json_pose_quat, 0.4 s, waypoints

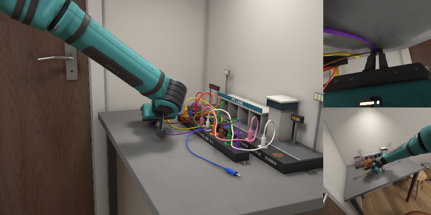R 605 268 16, 1 82 -57, -100 1 0, 10. Camera 292 -757 342, 31 92 -25, 95 -32 1
{"arm": {"position": [0.605, 0.268, 0.016], "rotation": [0.330, -0.623, 0.631, 0.324], "gripper": 0.010}}

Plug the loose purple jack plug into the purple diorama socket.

{"arm": {"position": [0.604, 0.264, 0.052], "rotation": [0.327, -0.623, 0.633, 0.323], "gripper": 0.000}}
